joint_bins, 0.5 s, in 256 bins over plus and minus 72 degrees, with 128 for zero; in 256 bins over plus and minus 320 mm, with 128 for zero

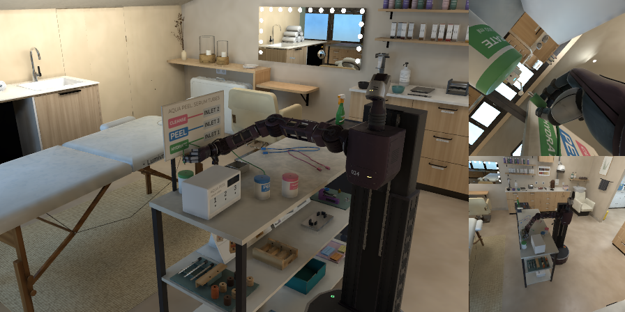R joints 49 94 -82 58 55 40 -41, 438 -704 1029, 71 -71 -2, 71 71 1, 8, tips 14 30 104, 19 53 105, 5 49 105, -9 35 47, -18 35 43. Torso joints 643. Base. Camera 1575 700 1713, -67 -65 -35, -69 72 0

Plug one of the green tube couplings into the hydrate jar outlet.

123 122 122 123 140 137 116 0 128 128 128 128 128 128 128 128 128 128 128 128 128 128 128 128 128 128 128
